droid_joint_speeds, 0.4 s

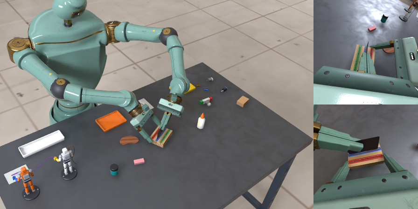R joints 93 -15 -91 49 -145 52 32, 675 202 22, 63 43 -65, 57 -82 0, 96. L joints -59 137 50 74 -29 38 -77, 694 227 64, 43 -63 -64, -82 -57 1, 0. Torso joints 216. Camera 1603 -361 1137, -65 39 -66, 47 88 6

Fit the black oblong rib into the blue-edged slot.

[0.00, 0.00, 0.00, 0.00, 0.00, 0.00, 0.00, 0.22, -0.09, -0.02, 0.05, -0.01, 0.03, -0.04, -0.07, 1.00, 0.000]
